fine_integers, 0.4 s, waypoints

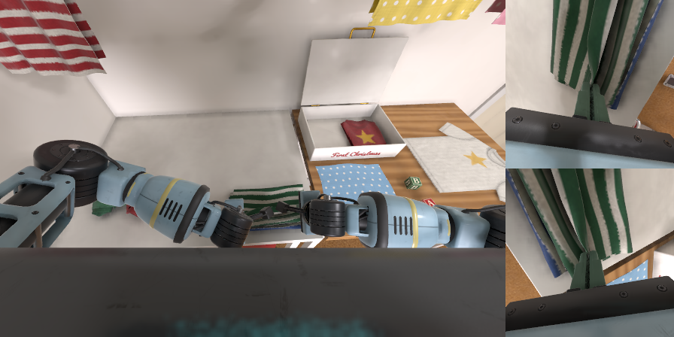R 396 -152 155, 47 3 -88, 88 5 47, 3. L 372 48 155, 48 3 -88, -87 -5 -48, 3. Base. Head 0 55. Camera 144 0 736, 57 0 -82, 0 -100 0
39589,-15221,15523,18931,20065,5075,255,37250,4840,15515,-19922,18745,-4853,267,0,0,0,3,9591

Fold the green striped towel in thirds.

39450,-15201,15489,18885,20022,5130,375,37215,4861,15545,-19861,18696,-4859,377,-4,17,0,3,9566
